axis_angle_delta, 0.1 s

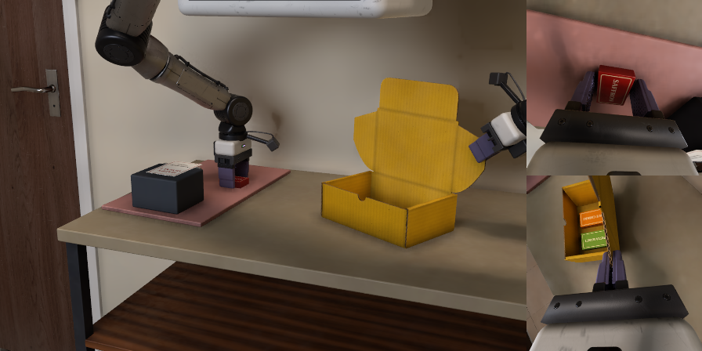R 428 -147 174, 21 73 -64, 95 -30 -2, 2. L 436 435 25, 0 0 -100, -99 -12 0, 58. Base. Camera -752 -427 451, 80 53 -27, 55 -84 0

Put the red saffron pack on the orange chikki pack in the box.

right position: 0.0 0.0 0.0; gripper: 0.0
left position: 0.0 0.0 -0.2; rotation: 0.84 -0.48 0.26 0.1; gripper: 4.1
base: 0.0 0.0 0.0
